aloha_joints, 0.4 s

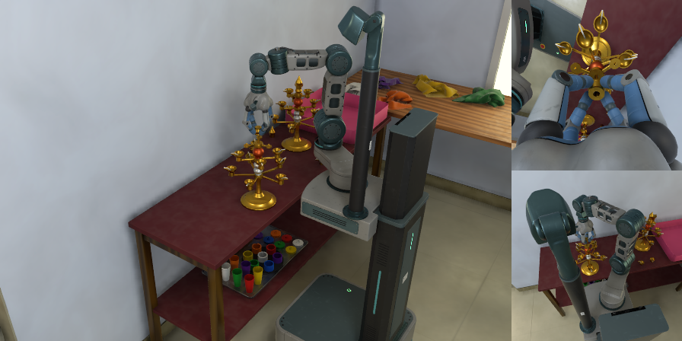R joints 32 -72 -10 110 1 80 59, 416 90 337, 1 0 -100, 94 -34 1, 23, tips 0 -21 157, 21 0 156, 0 20 156, -20 0 157. Torso joints 594. Base. Camera -709 1617 1273, 51 -69 -51, -80 -60 0
[0.559, -1.260, -0.178, 1.912, 0.022, 1.402, 1.028, 0.14, 0.000, -0.021, 0.157, 0.021, 0.000, 0.156, 0.000, 0.020, 0.156, -0.020, 0.000, 0.157, 0.594, 0.000, 0.000, 0.000]

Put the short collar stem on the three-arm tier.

[0.561, -1.262, -0.176, 1.921, 0.020, 1.391, 1.030, 0.05, 0.000, -0.008, 0.150, 0.002, 0.002, 0.146, 0.002, 0.001, 0.146, 0.004, 0.002, 0.143, 0.594, 0.000, 0.000, 0.000]
